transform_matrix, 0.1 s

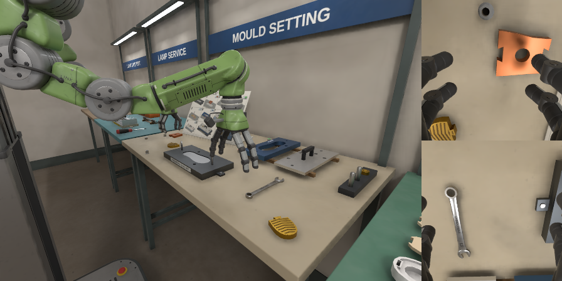R 441 -356 100, 0 0 -100, 0 100 0, 126, tips 18 -74 147, 18 74 147, -18 74 147, -18 -74 147. L 566 316 55, 0 0 -100, 99 12 0, 79, tips 18 48 147, 18 -47 147, -18 -47 147, -18 47 147. Base. Camera 59 -766 325, 57 77 -29, 80 -60 -3
right matrix: -1.000 0.000 0.001 0.441 0.000 1.000 0.001 -0.356 -0.001 0.001 -1.000 0.100; gripper: 0.126; thumb: 0.018 -0.074 0.147; index: 0.018 0.074 0.147; middle: -0.018 0.074 0.147; ring: -0.018 -0.074 0.147
left matrix: -0.123 0.992 0.002 0.566 0.992 0.123 0.004 0.316 0.003 0.002 -1.000 0.055; gripper: 0.079; thumb: 0.018 0.048 0.147; index: 0.018 -0.047 0.147; middle: -0.018 -0.047 0.147; ring: -0.018 0.047 0.147
base: 0.000 0.000 0.000

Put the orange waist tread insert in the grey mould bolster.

right matrix: -1.000 0.000 0.002 0.441 0.000 1.000 0.003 -0.357 -0.002 0.003 -1.000 0.100
left matrix: -0.122 0.993 0.002 0.566 0.993 0.122 0.005 0.315 0.005 0.003 -1.000 0.055; thumb: 0.018 0.047 0.147
base: -0.001 -0.002 -0.001
